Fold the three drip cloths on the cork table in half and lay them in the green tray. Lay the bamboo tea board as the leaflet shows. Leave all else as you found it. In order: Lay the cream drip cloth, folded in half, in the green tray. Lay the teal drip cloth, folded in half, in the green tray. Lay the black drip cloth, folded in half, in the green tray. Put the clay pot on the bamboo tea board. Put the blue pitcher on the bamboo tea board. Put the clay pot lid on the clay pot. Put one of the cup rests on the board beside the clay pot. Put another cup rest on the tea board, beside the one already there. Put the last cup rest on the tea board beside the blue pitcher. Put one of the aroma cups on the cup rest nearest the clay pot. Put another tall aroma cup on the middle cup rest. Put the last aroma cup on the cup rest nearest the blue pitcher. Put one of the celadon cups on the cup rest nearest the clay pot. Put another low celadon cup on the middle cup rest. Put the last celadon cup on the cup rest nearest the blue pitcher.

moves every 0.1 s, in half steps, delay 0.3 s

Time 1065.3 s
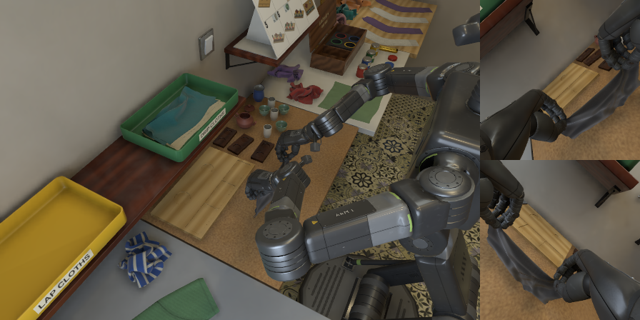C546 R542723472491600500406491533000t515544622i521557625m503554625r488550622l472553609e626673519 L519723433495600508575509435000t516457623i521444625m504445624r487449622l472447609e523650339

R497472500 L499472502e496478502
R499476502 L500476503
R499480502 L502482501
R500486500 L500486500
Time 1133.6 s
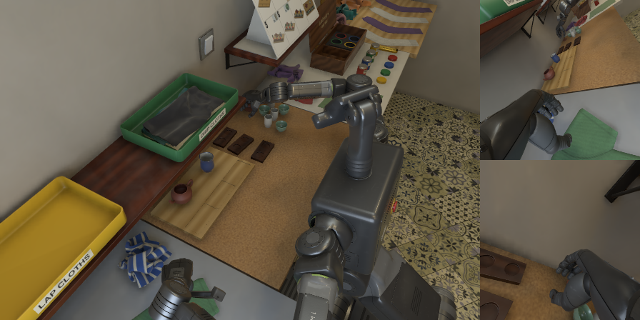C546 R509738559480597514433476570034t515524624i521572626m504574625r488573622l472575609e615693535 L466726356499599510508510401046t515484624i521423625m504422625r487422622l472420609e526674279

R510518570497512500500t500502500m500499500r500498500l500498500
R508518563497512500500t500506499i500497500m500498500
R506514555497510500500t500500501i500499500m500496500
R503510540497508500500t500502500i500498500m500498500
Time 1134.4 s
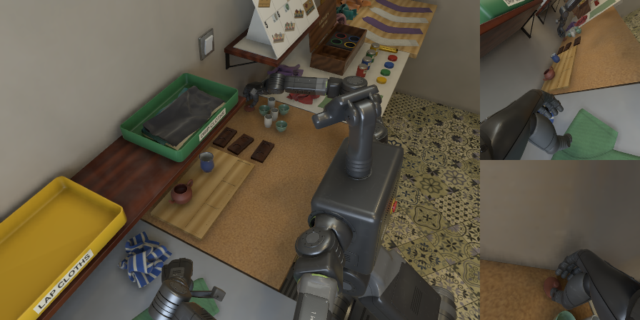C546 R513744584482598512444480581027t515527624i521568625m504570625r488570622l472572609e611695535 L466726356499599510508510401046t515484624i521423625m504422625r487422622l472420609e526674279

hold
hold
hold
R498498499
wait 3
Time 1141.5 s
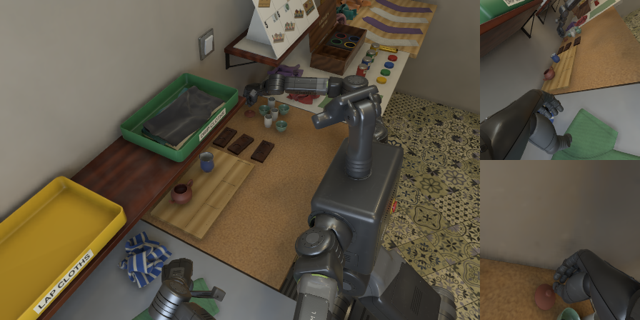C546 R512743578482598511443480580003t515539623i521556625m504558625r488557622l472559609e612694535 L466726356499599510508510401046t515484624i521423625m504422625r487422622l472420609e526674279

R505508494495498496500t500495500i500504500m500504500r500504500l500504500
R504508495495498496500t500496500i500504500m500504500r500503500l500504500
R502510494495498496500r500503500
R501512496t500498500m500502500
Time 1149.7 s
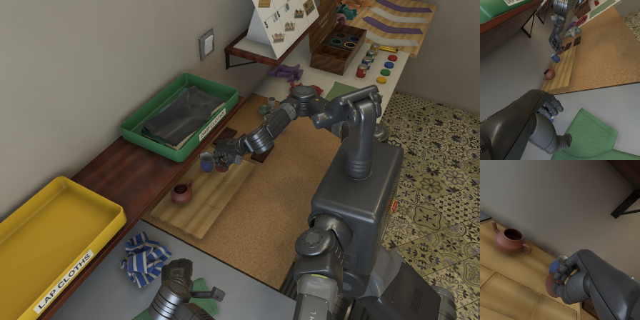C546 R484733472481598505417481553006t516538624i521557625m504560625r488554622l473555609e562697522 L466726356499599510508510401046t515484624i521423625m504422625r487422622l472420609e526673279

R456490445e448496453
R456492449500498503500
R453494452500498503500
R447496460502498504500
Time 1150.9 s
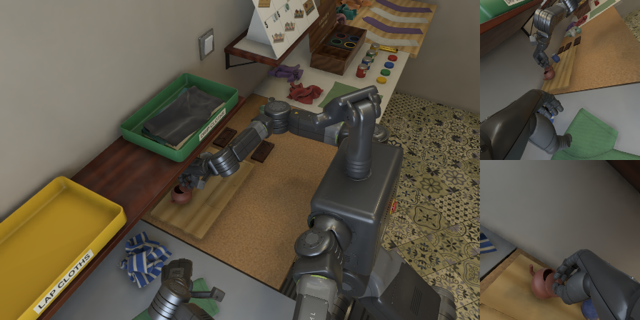C546 R455731448477597507417477550005t516538623i521557625m504560625r488554622l473555609e536695496 L466726356499599510508510401046t515484624i521423625m504422625r487422622l472420609e526673279

Rt500506498
hold
hold
hold
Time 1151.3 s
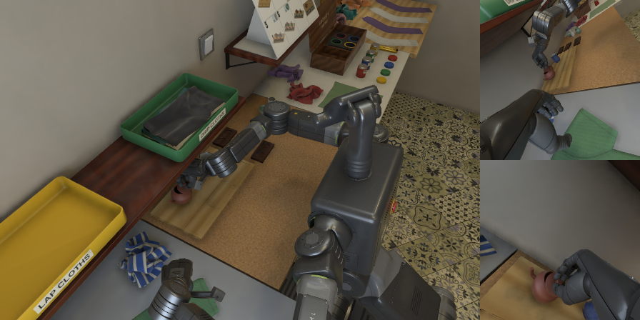C546 R454731447476597507417476550006t515537623i521557625m504560625r488554622l473555609e535695495 L466726356499599510508510401046t515484624i521423625m504422625r487422622l472420609e526673279

R503496502
hold
hold
hold
R499498502
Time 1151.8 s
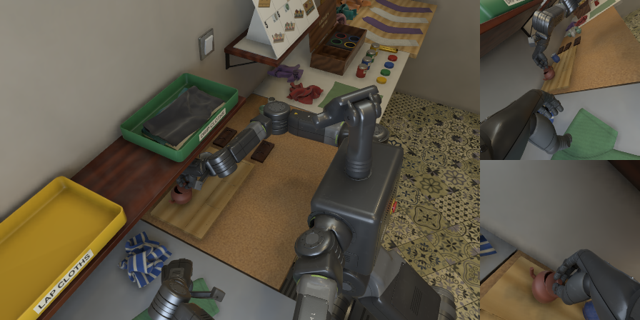C546 R454731447476597506417476550006t515537623i521557625m504560625r488554622l473555609e535695495 L466726356499599510508510401046t515484624i521423625m504422625r487422622l472420609e526673279

R496498502498500499500
R492498504497500498500
R490498503498500496500
R489498504498500496500
R490498503496500495500
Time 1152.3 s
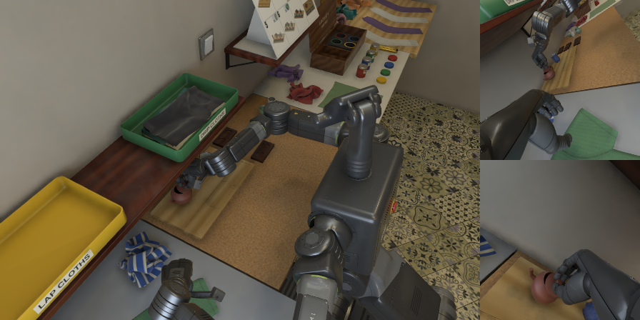C546 R453731448477597506417477550006t515537623i521557625m504560625r488554622l473555609e535695495 L466726356499599510508510401046t515484624i521423625m504422625r487422622l472420609e526673279

R492498504496500495500
R493500502496498495500
R495500504496498495500
R498502503496500495500
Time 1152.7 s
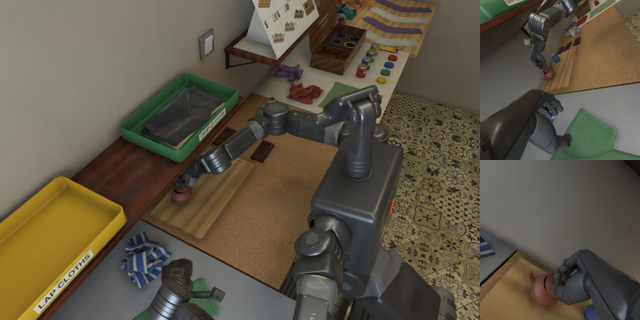C546 R451731448480598504416481551006t515537623i521557625m504560625r488554622l473555609e534695494 L466726356499599510508510401046t515484624i521423625m504422625r487422622l472420609e526673279

hold
R500500503498500499500
hold
hold
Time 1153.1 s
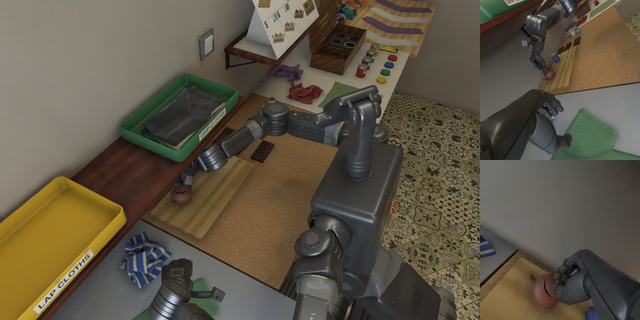C546 R449732449484599502415485551006t515537623i521557625m504560625r488554622l473555609e534695493 L466726356499599510508510401046t515484624i521423625m504422625r487422622l472420609e526673279

R503496500500500500500
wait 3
R502500501
R502502501498500499500
R502504501
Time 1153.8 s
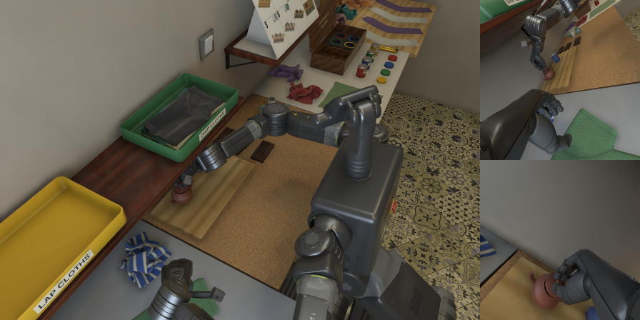C546 R449732449485599501415486551006t515537623i521557625m504560625r488554622l473555609e534695493 L466726356499599510508510401046t515484624i521423625m504422625r487422622l472420609e526673279

R502504501
R502506501
R502504501500500497500
R503502500
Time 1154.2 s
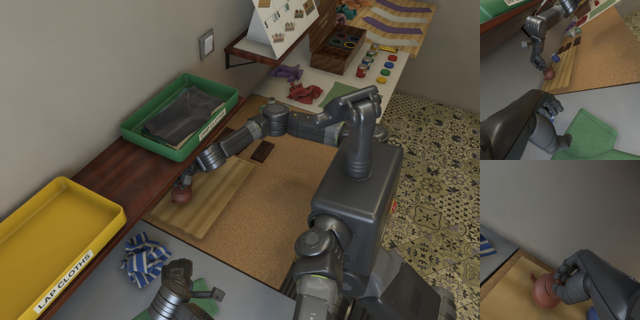C546 R449733449485599501415487551006t515537623i521557625m504560625r488554622l473555609e534696493 L466726356499599510508510401046t515484624i521423625m504422625r487422622l472420609e526673279

R503500500
hold
hold
hold
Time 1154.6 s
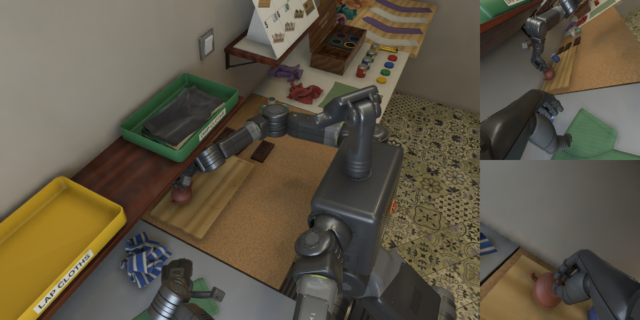C546 R449734449487599500415488551006t515537623i521557625m504560625r488554622l473555609e534696492 L466726356499599510508510401046t515484624i521423625m504422625r487422622l472420609e526673279

R503498502t500503499i500499499m500498499
Rt500499500i500499500m500499500
Ri500501500m500501500r500501500l500501500
Rt500498500i500502500m500502500r500502500l500502500
Rt500498500i500503500m500503500r500503500l500503500
Rt500497500i500503500m500503500r500504500l500504500
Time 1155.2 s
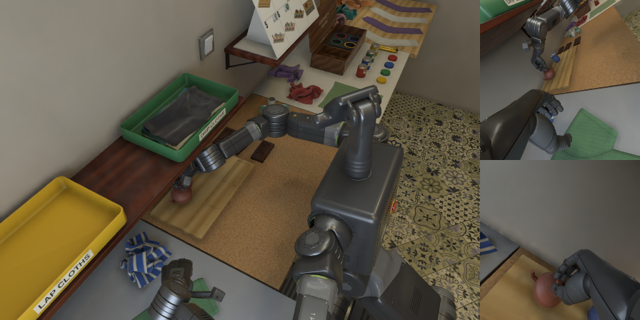C546 R449734449487599500415488551007t515536624i521557625m504560625r488554622l473555609e534696493 L466726356499599510508510401046t515484624i521423625m504422625r487422622l472420609e526673279

Rt500497500i500503500m500502500r500504500l500504500
Rt500497500r500507500l500508500
Rt500494501i500506501m500503500r500509500l500508500
Rl500508500
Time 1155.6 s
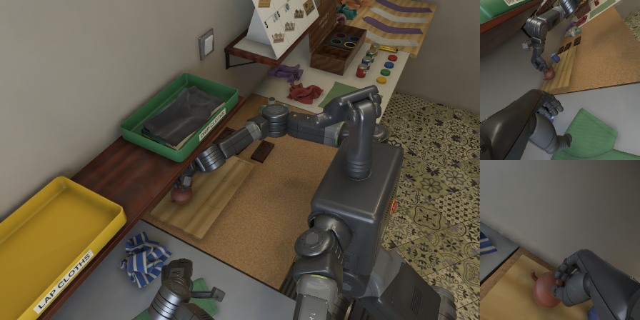C546 R449734449487599500415488551013t515534624i521560625m504563625r488557621l473559609e534696493 L466726356499599510508510401046t515484624i521423625m504422625r487422622l472420609e526673279

hold
Rt500498500
hold
hold
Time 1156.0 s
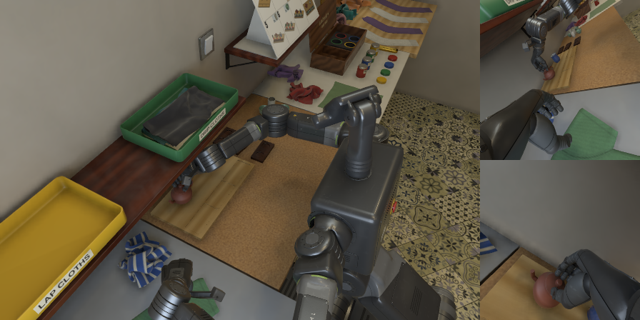C546 R449734449487599500415488551023t515528624i521566626m504566625r488566621l472568609e534696493 L466726356499599510508510401046t515484624i521423625m504422625r487422622l472420609e526673279

Rt500496500i500504500m500504500r500504500l500504500
hold
Rl500503500
hold
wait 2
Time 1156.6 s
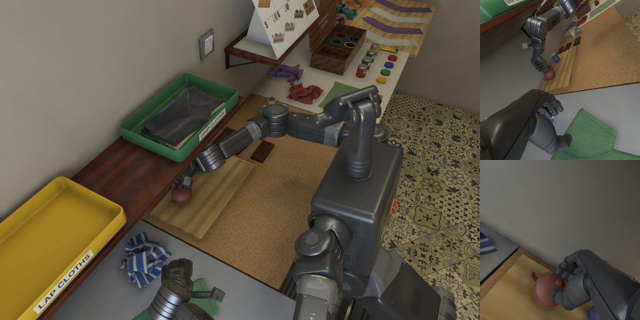C546 R449734449487599500415488551030t515524624i521569626m503569625r488570622l472572609e534696493 L466726356499599510508510401046t515484624i521423625m504422625r487422622l472420609e526673279

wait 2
R505490504504500505500t500499500i500501500m501501500r500501500l500501500
R511482508507500508500t500498500i500502500m501502500r500502500l500502500
R527478520510500510500t500497500i500503500m500503500r500503500l500503500
R546478532510500507500i500502500m500502500r500502500l500502500e523488540
R560484540508500506500t500497500i500502500m500503500r500502500l500502500e532490551
R566490539506500502500i500502500m500502500r500502500l500502500e536494552
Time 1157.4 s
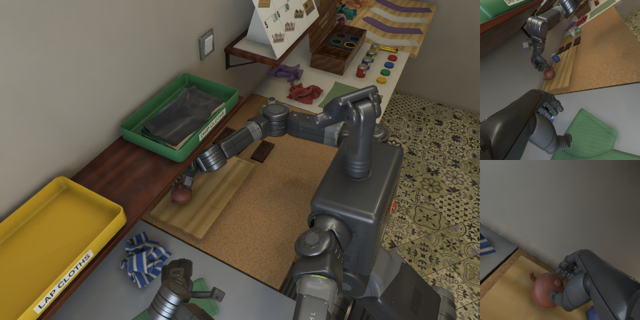C546 R450733450484599502415485551033t515523624i521571626m504571625r488572622l472574609e534696494 L466726356499599510508510401046t515484624i521423625m504422625r487422622l472420609e526673279

R570500533t500497500i500503500m500502500r500503500l500503500e537502548
R572502527501500496500e536502545
R575504524500498493500t501497500i500502500m500502500r500502500l500502500
R575504524499498492500m500502500l500502500
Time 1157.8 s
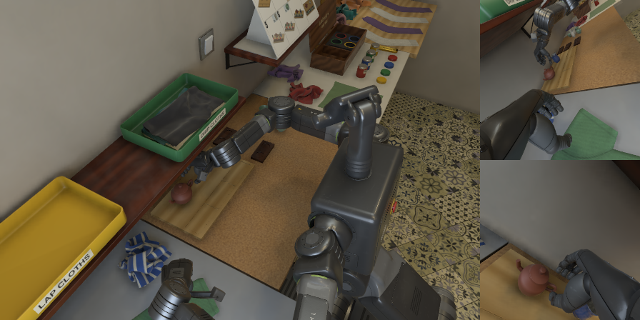C546 R460730457480598508416478550040t514520624i521574626m504575625r488575622l472577609e540694503 L466726356499599510508510401046t515484624i521423625m504422625r487422622l472420609e526673279

R575506524t500497500i500502500m500503500r500502500l500502500
R572508527499500494500t500498500
R568508533500500493500t500498500i500503500m500502500r500503500l500502500
R560508540499498492500t500498500m500502500l500502500e550496537
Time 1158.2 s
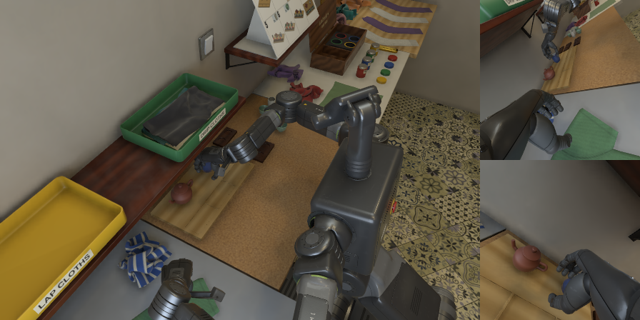C546 R474731462483598508415481549045t515517624i521577626m504577625r488577622l472579609e548695512 L466726356499599510508510401046t515484624i521423625m504422625r487422622l472420609e526674279

R556510545498498493500t500498500i500503500m500502500r500503500l500503500
R554510548496500495500t500498500m500502500
R554512551496500495500t500498500i500502500m500502500r500502500l500502500
R552512554496500495500t500498500i500502500m500502500r500502500l500502500
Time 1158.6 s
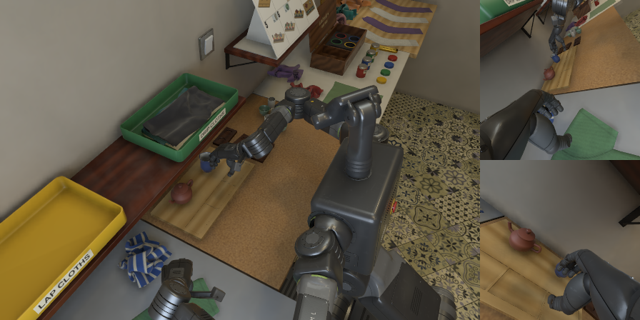C546 R487733468487599508414484548050t515514624i521579626m504579625r488580622l472582609e557696519 L466726356499599510508510401046t515484624i521423625m504422625r487422622l472420609e526673279

R552512557498500493500t500498500m500502500r500502500
R550514557498500493500t500498500i500502500m500502500r500502500l501502500e578494533
R550514557t500497500i500502500m500502500r500502500
R548516559498500496500i500502500m500502500r500502500l500502500
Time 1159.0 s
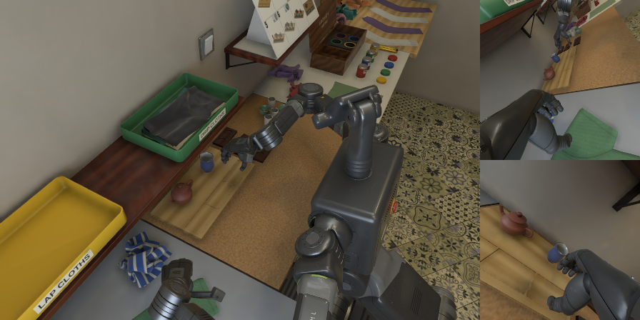C546 R497735477490599505413488548054t515512624i521582626m504582625r488582622l472585609e570697527 L466726356499599510508510401046t515484624i521423625m504422625r487422622l472420609e526673279

R548516559496500495500t500498500i500502500m500502500r500502500
R546518559496500495500t500498500i500502500m500503500r500502500l500502500
R546520559496500495500m500502500r500502500
R544520558498500496500t500497500i500502500m500502500r500502500l500502500
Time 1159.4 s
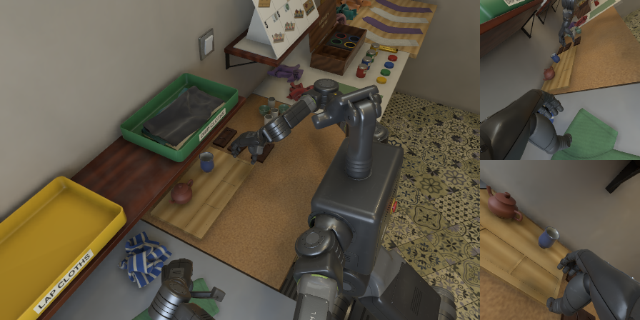C546 R507738489493600504413492548060t515509624i521584626m504584625r488585622l473587609e586697533 L466726356499599510508510401046t515484624i521423625m504422625r487422622l472420609e526673279

R544520558498500496500t500498500
R542522557498500496500t500498500i500502500m500502500r500502500
R539520552498500496500
R534518545498500496500l500502499
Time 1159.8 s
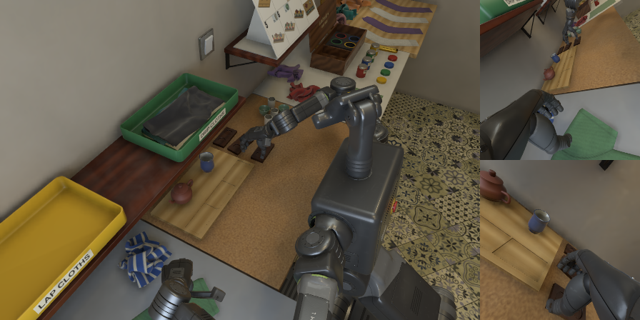C546 R516742500497600502413496548064t515507624i521586626m504587625r488587622l472590609e603696535 L466726356499599510508510401046t515484624i521423625m504422625r487422622l472420609e526673279

R525514534
R516510525498500499500
R509506514
hold
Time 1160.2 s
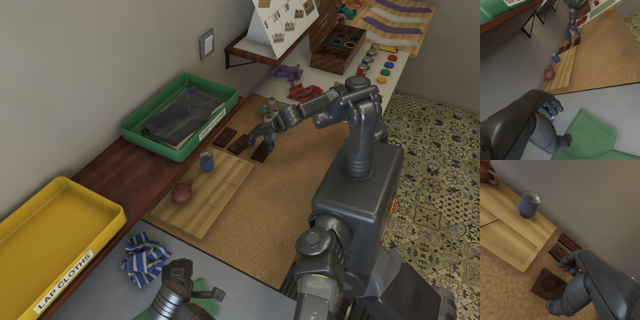C546 R523746510499600501412499548067t515506624i521588626m504588625r488589622l472589609e616695535 L466726356499599510508510401046t515484624i521423625m504422625r487422622l472420609e526673279

hold
hold
hold
hold
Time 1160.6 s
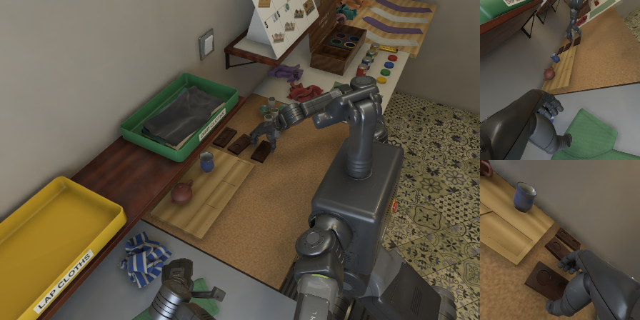C546 R525748513500600500412500548067t515506624i521588626m504588625r488589622l473587610e620694534 L466726356499599510508510401046t515484624i521423625m504422625r487422622l472420609e526673279

hold
R498498499
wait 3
R502504501
R502508501l499503499e500498500
R502514501e502496501
R500516500500500503500i500501500r500499500
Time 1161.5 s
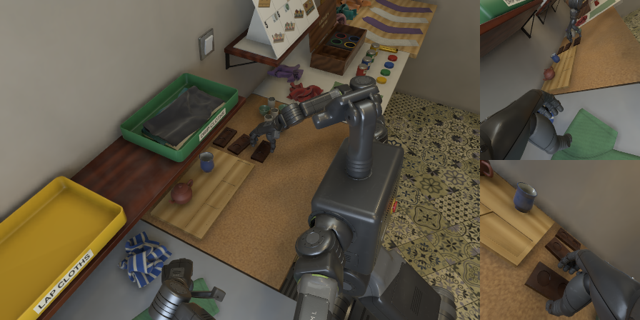C546 R525748513500600500412500548067t515506624i521588626m504588625r488589622l473587610e619694534 L466726356499599510508510401046t515484624i521423625m504422625r487422622l472420609e526673279

R501516498i500500499m500499500
R501516498502500501500
R500510500502500501500i500499500
R500508500
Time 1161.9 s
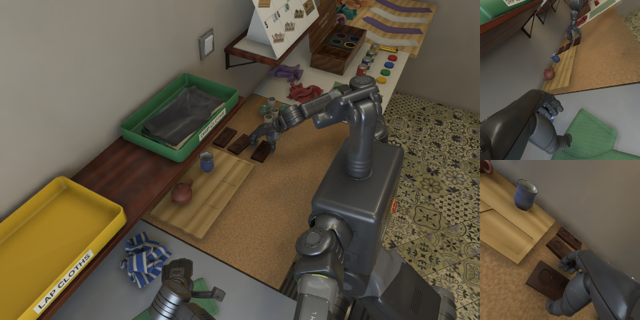C546 R525750513499600500412499548067t515506624i521588626m504588625r488589622l473588610e619694534 L466726356499599510508510401046t515484624i521423625m504422625r487422622l472420609e526673279

hold
hold
hold
Rt500502500i500498500m500498500r500498500l500500499
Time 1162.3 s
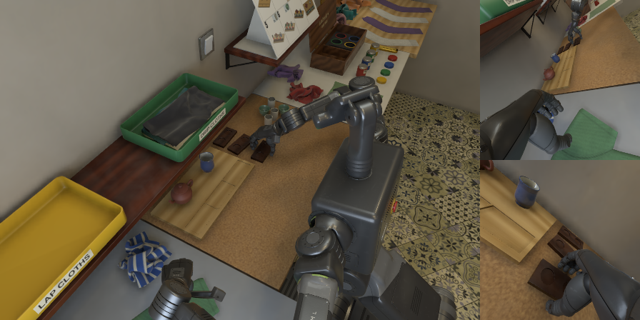C546 R525753513499600501412498548067t515506624i521588625m504588625r488588622l473588610e619695534 L466726356499599510508510401046t515484624i521423625m504422625r487422622l472420609e526673279

Rt500504500m500499500
Rt500502500m500498500l500501499
Rt500505500i500498500m500498500l499503499
Rt500502500i500498500m500497500r500498500
Rt500504500m500499500l499501499
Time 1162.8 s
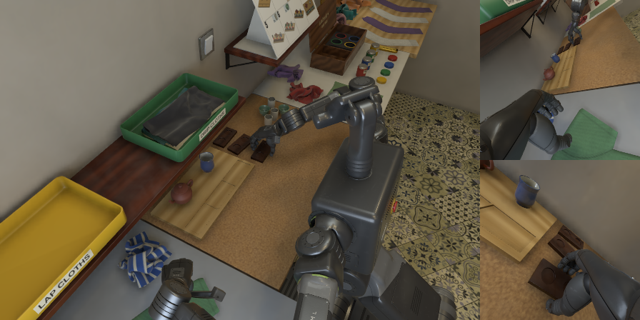C546 R525753513499600501412498548063t515508624i521586626m504586625r488586622l474585610e619695534 L466726356499599510508510401046t515484624i521423625m504422625r487422622l472420609e526673279

Rt500501500i500498500m500498500r500498500l499504499
Rt500503500r500497500l499500499
Rt500508500i500495500m500497500l499500499
Rt500502500i500499500m500499500l500501499
Rt500508499i500496499m500497499r500495500l499498498
Rt501514498i500492499m500496499l499498498
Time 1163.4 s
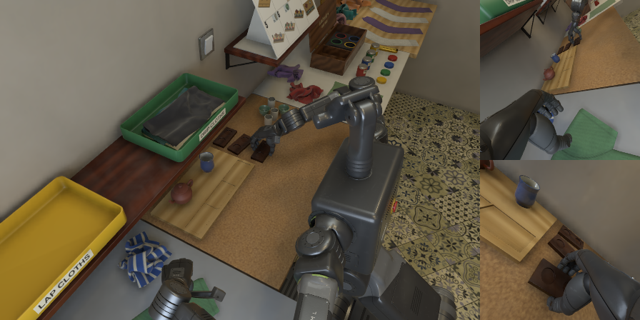C546 R525753513499600501412498548056t515512624i521583626m504583625r488584622l473585610e619695534 L466726356499599510508510401046t515484624i521423625m504422625r487422622l472420609e526673279

Rt501517497i499491499m500495499r500498500
Rt501518497i499490499m500494499r500498500
Rl500498500
Ri500489499
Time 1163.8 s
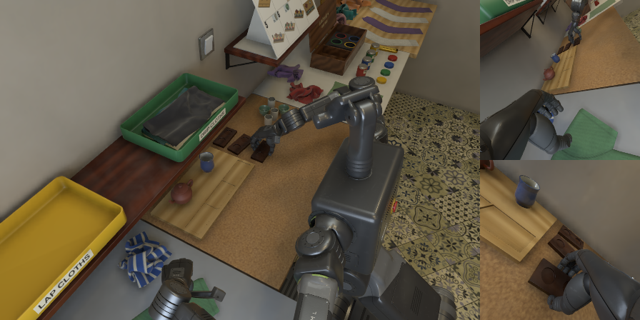C546 R525753513499600501412498548052t515514624i521581625m504582625r488581622l473579610e619695534 L466726356499599510508510401046t515484624i521423625m504422625r487422622l472420609e526673279

hold
Rt500517497
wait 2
R498484499
R496470495
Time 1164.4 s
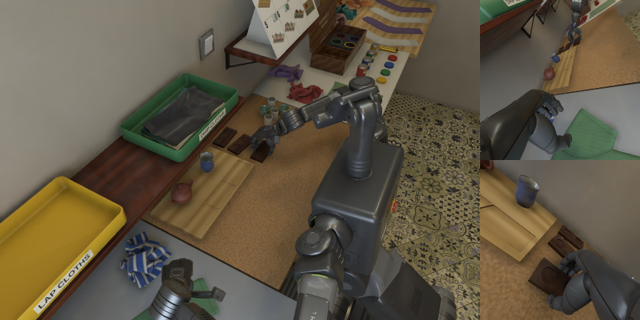C546 R525753513499600501412498548051t516515624i521581625m504581625r487581622l472577609e619695534 L466726356499599510508510401046t515484624i521423625m504422625r487422622l472420609e526673279

R490464487
R482468477500498500500
R470474463
R462482451
R456490442500498500500t499517497
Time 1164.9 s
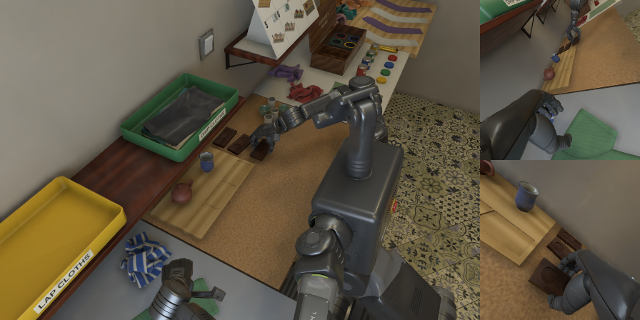C546 R524749512498600501412498548051t516515624i521581625m504581625r487581622l472577609e618694534 L466726356499599510508510401046t515484624i521423625m504422625r487422622l472420609e526673279

R457494440e418510499
R460496443
R464496445
R464498445
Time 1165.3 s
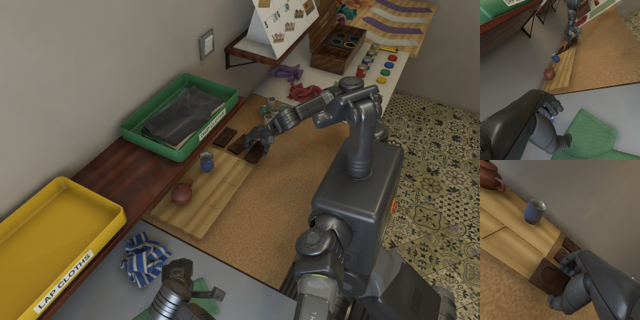C546 R518745503499600501412498547051t515515624i521581625m504581625r487581622l472577609e607696535 L466726356499599510508510401046t515484624i521423625m504422625r487422622l472420609e526673279

R464498445
R465500446
R465500446e428506479
R465500446
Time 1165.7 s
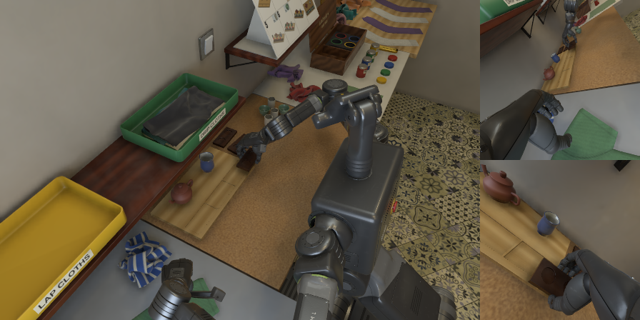C546 R510745492499600501412498547051t515515624i521581625m504581625r487581622l472577609e592698534 L466726356499599510508510401046t515484624i521423625m504422625r487422622l472420609e526673279

R465496446
R465498446
R465498446
R465498446
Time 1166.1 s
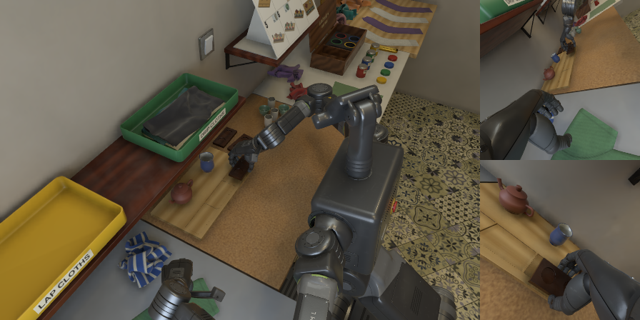C546 R502745481499600501412498547051t515515624i521581625m504581625r487581622l472577609e577700530 L466726356499599510508510401046t515484624i521423625m504422625r487422622l472420609e526673279

R466498445e438500463
R466498445
R466498445
R468498446
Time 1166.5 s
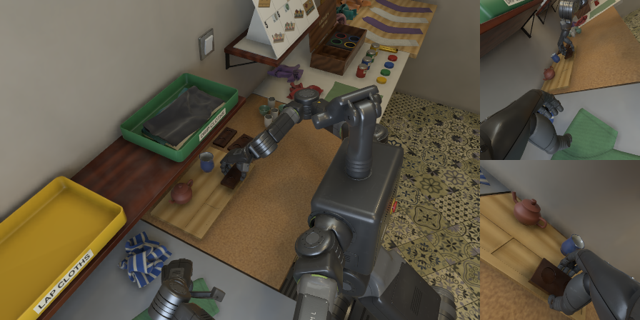C546 R495745470499600501412498547051t515515624i521581625m504581625r487581622l472577609e565702523 L466726356499599510508510401046t515484624i521423625m504422625r487422622l472420609e526673279

R466498445
R468496446
R466496445e452496451
R466498445e453494450
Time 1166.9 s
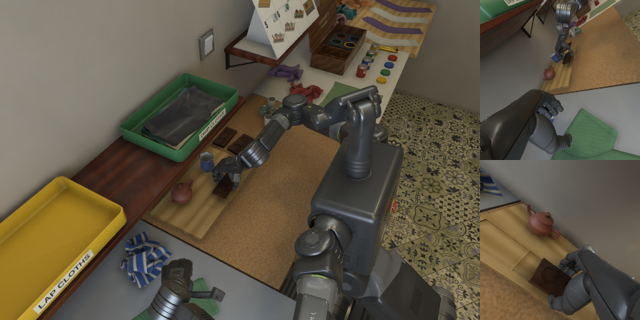C546 R488745459499600501412498547051t515515624i521581625m504581625r487581622l472577609e553703515 L466726356499599510508510401046t515484624i521423625m504422625r487422622l472420609e526673279

R466500445
R468500446
R468500446
R468502446
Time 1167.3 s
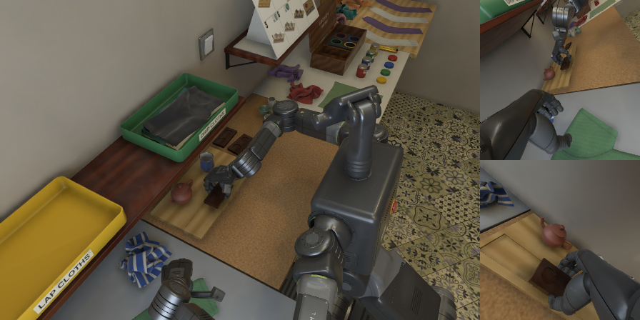C546 R481745448499600501412498547051t515515624i521581625m504581625r487581622l472577609e544702506 L466726356499599510508510401046t515484624i521423625m504422625r487422622l472420609e526673279

R468502446
R472502451e472496447
R476502459e476494455
R483500470
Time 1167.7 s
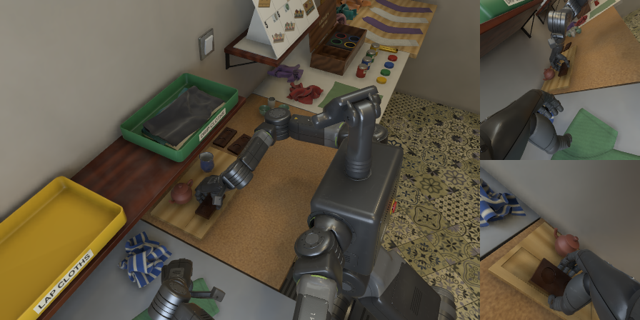C546 R474746438499600501412499547051t515515624i521581625m504581625r487581622l472577609e536703495 L466726356499599510508510401046t515484624i521423625m504422625r487422622l472420609e526674279

R490500477
R496498489
R500498497
hold
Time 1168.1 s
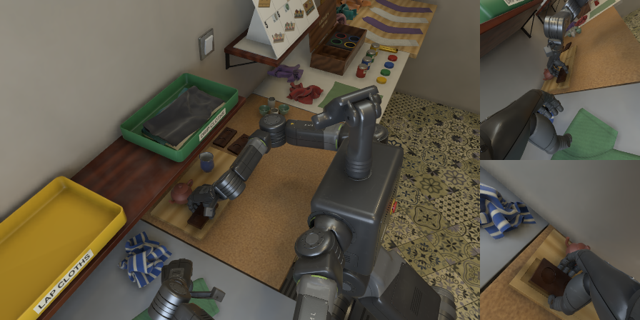C546 R469747429499600501412498547051t515515624i521581625m504581625r487581622l472577609e532703486 L466726356499599510508510401046t515484624i521423625m504422625r487422622l472420609e526674279

hold
hold
hold
R504496501
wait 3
